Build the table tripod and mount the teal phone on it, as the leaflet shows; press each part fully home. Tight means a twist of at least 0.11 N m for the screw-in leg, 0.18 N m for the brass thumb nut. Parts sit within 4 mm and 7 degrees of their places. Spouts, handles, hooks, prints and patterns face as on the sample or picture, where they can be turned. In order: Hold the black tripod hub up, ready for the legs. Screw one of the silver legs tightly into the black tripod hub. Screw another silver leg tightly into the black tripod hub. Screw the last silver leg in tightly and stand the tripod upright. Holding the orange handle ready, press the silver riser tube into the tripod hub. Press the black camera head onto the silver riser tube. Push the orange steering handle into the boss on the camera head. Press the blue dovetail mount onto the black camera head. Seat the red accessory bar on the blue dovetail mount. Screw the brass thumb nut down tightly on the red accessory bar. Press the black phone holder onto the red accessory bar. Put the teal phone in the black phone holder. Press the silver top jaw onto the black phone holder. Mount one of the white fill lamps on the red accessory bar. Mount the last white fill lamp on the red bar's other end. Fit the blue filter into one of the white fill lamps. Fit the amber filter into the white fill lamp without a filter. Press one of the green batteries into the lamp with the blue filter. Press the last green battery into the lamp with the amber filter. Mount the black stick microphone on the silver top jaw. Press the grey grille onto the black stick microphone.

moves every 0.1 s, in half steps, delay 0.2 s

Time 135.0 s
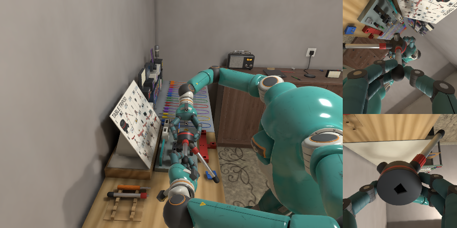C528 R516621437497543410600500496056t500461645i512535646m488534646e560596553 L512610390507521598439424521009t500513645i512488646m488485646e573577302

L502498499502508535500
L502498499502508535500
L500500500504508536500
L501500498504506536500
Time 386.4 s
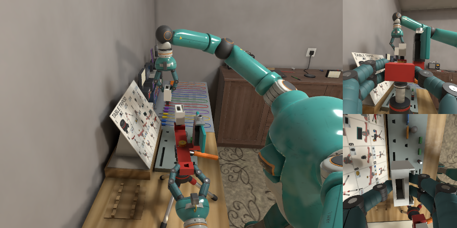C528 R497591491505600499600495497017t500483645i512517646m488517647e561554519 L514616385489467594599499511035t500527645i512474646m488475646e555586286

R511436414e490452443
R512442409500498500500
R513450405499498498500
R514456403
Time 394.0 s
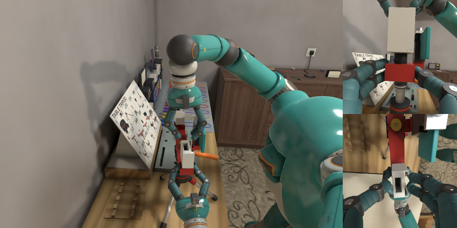C528 R513584391508600500599492507023t500479645i512520647m488520647e548543453 L514616385489467594599499511035t500527645i512474646m488475646e555586286

R497480607t500517493i500486495m500486495
R498490609501504498500t500501500i500499500m500499500
R498498609t500507497i500494498m500494498
R498508611t500491504i500507503m500508503e521504590
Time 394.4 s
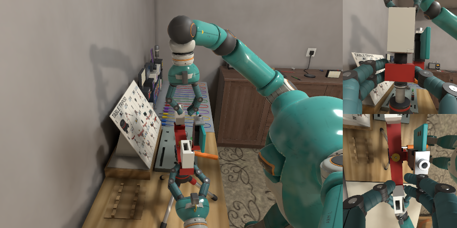C528 R513577412507600499600493507008t500487643i512512645m488512645e549539473 L514616385489467594599499511035t500527645i512474646m488475646e555586286

R498512609500502500500t500494503
R499518606500504500500
R499524606502504499500i500503501m500503501
R497534607501504498500
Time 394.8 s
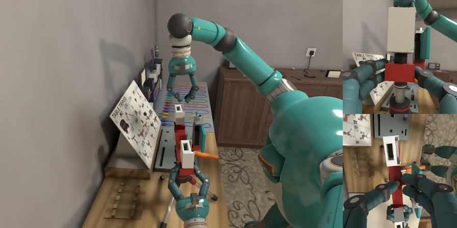C528 R513578433508600499600492505006t500488643i512511645m488511645e554540493 L514616385489467594599499511035t500527645i512474646m488475646e555586286

R498538604
R497542601502502499500e534524567
R499546598502504499500
R498550596
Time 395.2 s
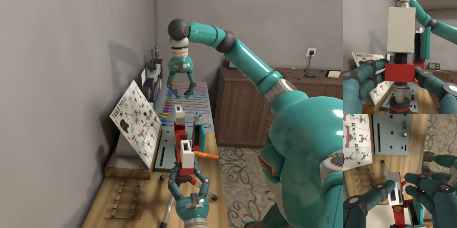C528 R513585458509600499600491502015t500484645i512515646m488516646e559546510 L514616385489467594599499511035t500527645i512474646m488475646e555586286

R498556596500504500500
R499556594
R500560589500502500500
R498564588501502498500
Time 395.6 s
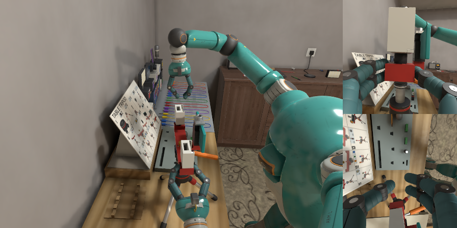C528 R512595479509600499600491499015t500484645i512515646m488516646e567552523 L514616385489467594599499511035t500527645i512474646m488475646e555586286

R497568586501504498500
R499570584500504500500e529524529
R499572584
R500572579501502502500
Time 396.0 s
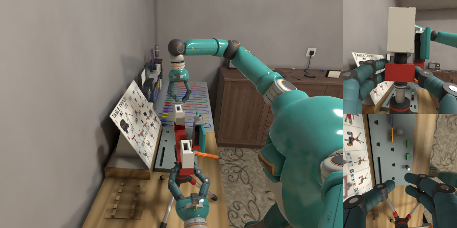C528 R512609498510600499599490497015t500484645i512515646m488516646e573559532 L514616385489467594599499511035t500527645i512474646m488475646e555586286

R499578577502504499500
R498580575502504499500
R500582573
R501584568500502500500
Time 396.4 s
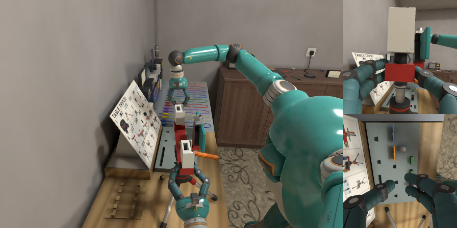C528 R512625516510600499599490495015t500484645i512515646m488516646e578565537 L514616385489467594599499511035t500527645i512474646m488475646e555586286

R500584565
R500586558e497520503
R502584549
R502572531
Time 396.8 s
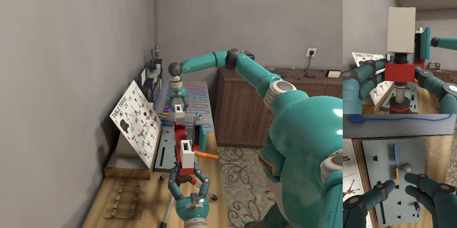C528 R512643530510599499599490493015t500484645i512515646m488516646e579571539 L514616385489467594599499511035t500527645i512474646m488475646e555586286

R505562511
R504548501
R504540499
R502534499
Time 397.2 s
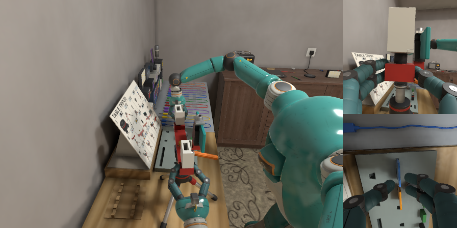C528 R512659537510599499599490493015t500484645i512515646m488516646e577575539 L514616385489467594599499511035t500527645i512474646m488475646e555586286

R502530499
R502518499
hold
hold
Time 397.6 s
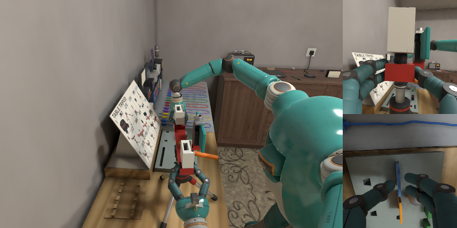C528 R513666537510600499599490493015t500484645i512515646m488516646e576578539 L514616385489467594599499511035t500527645i512474646m488475646e555586286

hold
R499500502501502502500
R497498505499502502500
hold
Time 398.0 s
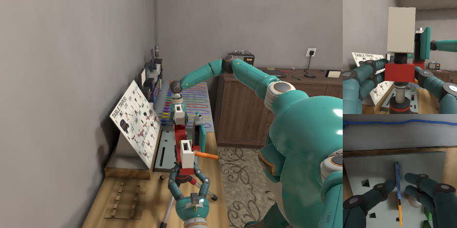C528 R513667537510600499599490493015t500484645i512515646m488516646e576578539 L514616385489467594599499511035t500527645i512474646m488475646e555586286

hold
hold
Rt500504500i500496500m500496500
hold
Rt500504500i500496500m500495500
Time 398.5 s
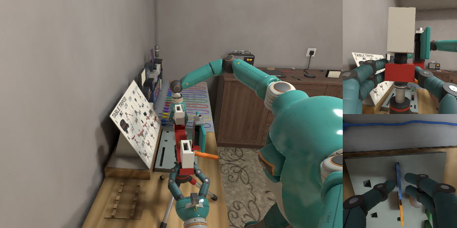C528 R513667538509600499599491492015t500484645i512515646m488516646e577578539 L514616385489467594599499511035t500527645i512474646m488475646e555586286

Rt500504500i500496500m500495500
Rt500504500i500496500m500495500
Rt500504500i500496500m500495500
Rt500504500i500496500m500495500
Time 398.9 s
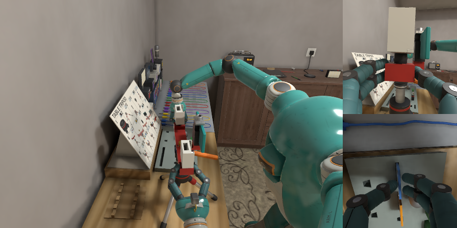C528 R513667538509600499599491492005t500489645i512511646m488511647e577578539 L514616385489467594599499511035t500527645i512474646m488475646e555586286

Rt500501500i500499500m500499500
Rt500513493i500490495m500490495
Rt500525484i500481489m500480489
Rt500533477i500474485m500474484
Rt500531478
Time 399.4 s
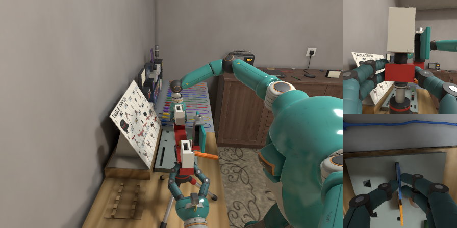C528 R513667538509600499599491492000t500491646i512508647m488508647e577578539 L514616385489467594599499511035t500527645i512474646m488475646e555586286

R500490500m500474485
R500470500t500530479
R498444501
R498420501
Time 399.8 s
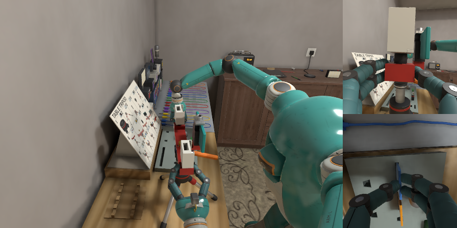C528 R513666538509600499599491492000t500493644i512507646m488507646e577578539 L514616385489467594599499511035t500527645i512474646m488475646e555586286

R500404500
R499396498
R499394496e513468496
R498394494499498498500e509468493
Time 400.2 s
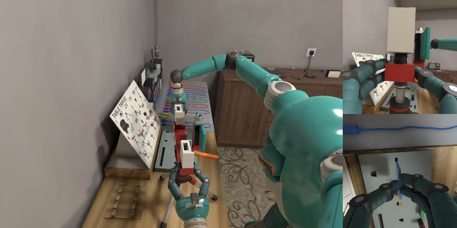C528 R513650538508600499599492492000t500493644i512507646m488507646e581573540 L514616385489467594599499511035t500527645i512474646m488475646e555586286

R500394492499496498500e504472493
R499394488
R499398484502498499500
R500398479502496499500
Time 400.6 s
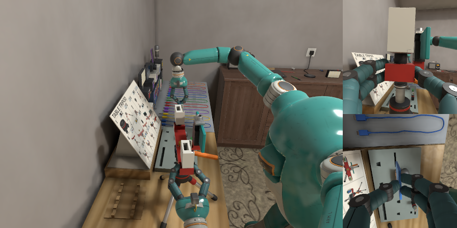C528 R513627536509600499599491494000t500493644i512507646m488507646e583567539 L514616385489467594599499511035t500527645i512474646m488475646e555586286

R501400475
R499400467499496498500
R498404457
R500408448499496498500e482462472
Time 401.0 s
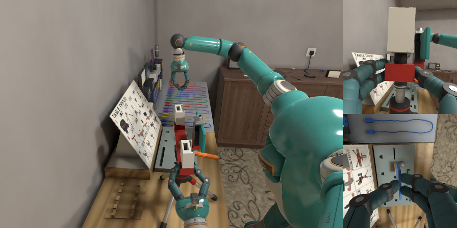C528 R514605532509600499600491496000t500493644i512507646m488507646e582562537 L514616385489467594599499511035t500527645i512474646m488475646e555586286

R500414440e482452466
R499420432500498500500e485446461
R499428423500496500500e487442456
R499436417e489442453
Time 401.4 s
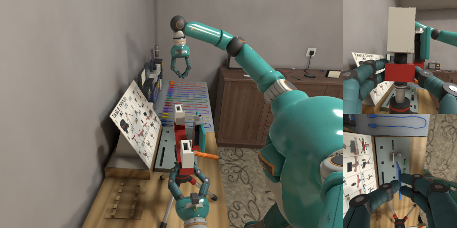C528 R514584521509600499600491498000t500493644i512507646m488507646e578554531 L514616385489467594599499511035t500527645i512474646m488475646e555586286

R500444411499498498500e486448452
R498454405499496498500e484456451
R498462403e481464449
R498466399500496500500e479468448
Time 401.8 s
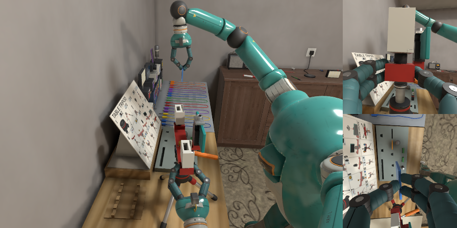C528 R514570503510600500600490500000t500493644i512507646m488507646e575542521 L514616385489467594599499511035t500527645i512474646m488475646e555586286

R498472397e477474448
R498478397498498501500e477476446
R497488395498498499500e476480444
R497494395e475482443
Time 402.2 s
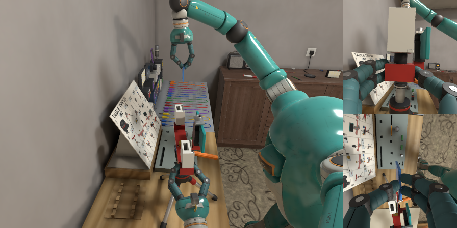C528 R514562481510600501599490503000t500493644i512507646m488507646e571534510 L514616385489467594599499511035t500527645i512474646m488475646e555586286

R495504395500498500500
R496518399500498500500
R497534418
R499548446
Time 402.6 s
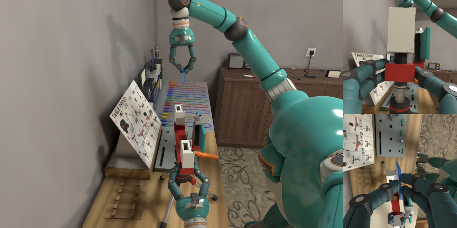C528 R513561459510599501599490504000t500493644i512507646m488507646e565530498 L514616385489467594599499511035t500527645i512474646m488475646e555586286

R499552473
R499544490
R499528498
Rt500529480m500474484
